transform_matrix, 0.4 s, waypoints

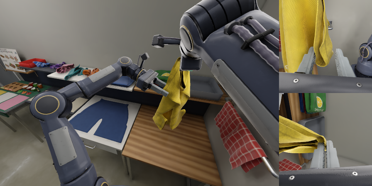R 458 -22 1516, 88 -1 -47, 47 8 88, 4. L 426 21 1384, -22 -93 -29, -97 23 0, 37. Base. Head 17 36. Camera 56 27 1624, 78 24 -58, 30 -95 0
right matrix: -0.035 0.467 0.883 0.458 0.996 0.084 -0.006 -0.022 -0.077 0.880 -0.468 1.516; gripper: 0.004
left matrix: -0.061 -0.974 -0.218 0.426 -0.281 0.226 -0.933 0.021 0.958 0.005 -0.287 1.384; gripper: 0.037
base: 0.000 0.000 0.000
head: 0.302 0.620

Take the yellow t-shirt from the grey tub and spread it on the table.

right matrix: -0.034 0.467 0.884 0.458 0.996 0.084 -0.005 -0.022 -0.076 0.880 -0.468 1.516; gripper: 0.006
left matrix: -0.059 -0.974 -0.218 0.426 -0.280 0.226 -0.933 0.019 0.958 0.006 -0.286 1.386; gripper: 0.010
